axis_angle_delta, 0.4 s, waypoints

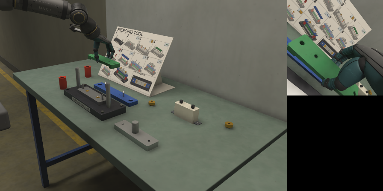R 558 -170 203, 0 0 -100, 100 2 0, 38, tips 13 13 105, 21 63 105, 6 64 105. Base. Camera 0 -1093 500, 59 70 -40, 77 -64 2

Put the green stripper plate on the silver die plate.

position: -4.7 2.1 -6.6; rotation: 0.75 0.63 0.19 0.4; gripper: 2.3; thumb: 0.2 2.5 -0.6; index: -0.2 -1.3 -0.3; middle: -0.1 -1.2 -0.4
base: 0.0 0.0 0.0
